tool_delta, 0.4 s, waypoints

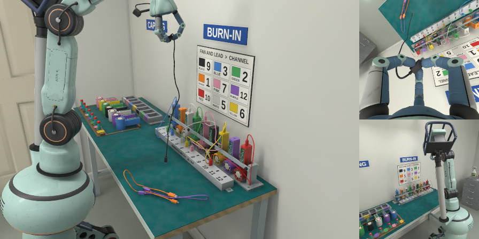R -35 112 1041, 20 98 2, 50 -12 86, 15, tips 0 -17 132, 13 7 131, -12 7 132. Base. Camera 683, 0 37 93, 100 1 0

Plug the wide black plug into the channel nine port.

R498502488500500500486t500504497i499499499m503495497 B500500500
